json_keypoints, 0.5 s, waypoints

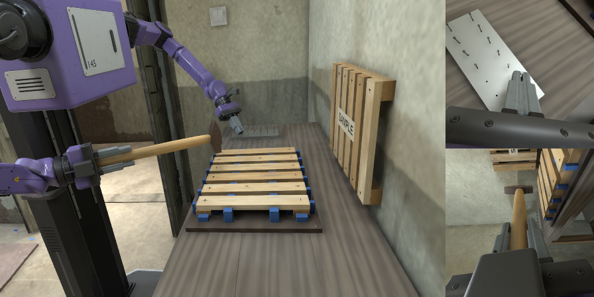R 202 -123 948, 85 53 0, 7 -12 -99, 25. L 418 378 835, 49 -47 -74, -69 -72 0, 1. Base. Camera 554 -709 1193, -18 91 -36, 98 15 -10
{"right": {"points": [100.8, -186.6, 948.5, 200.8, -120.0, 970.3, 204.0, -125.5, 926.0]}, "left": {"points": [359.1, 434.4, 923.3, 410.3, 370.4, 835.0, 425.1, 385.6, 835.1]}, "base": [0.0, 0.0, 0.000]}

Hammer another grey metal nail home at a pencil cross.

{"right": {"points": [101.3, -185.6, 947.8, 201.9, -120.6, 960.1, 203.8, -122.8, 940.3]}, "left": {"points": [348.1, 352.0, 975.1, 398.2, 287.8, 886.2, 414.3, 304.5, 886.3]}, "base": [0.4, 0.0, 0.000]}
